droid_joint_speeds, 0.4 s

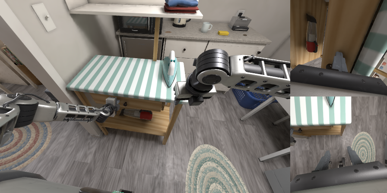R joints 82 37 -86 122 67 -91 73, 407 -102 1018, 30 0 -95, 18 -98 5, 54. L joints 54 42 -109 77 -27 -40 36, 550 269 772, 85 -1 -52, 52 -1 85, 0. Torso joints 484. Base. Head 9 49. Camera 117 12 1355, 65 10 -75, 15 -99 0

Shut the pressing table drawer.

[0.00, 0.00, 0.00, -0.01, 0.00, 0.00, -0.01, 0.51, 0.00, -0.04, 0.01, -0.09, 0.00, 0.05, 0.01, 1.00, 0.000, 0.000, 0.000, 0.000, 0.00, 0.00]
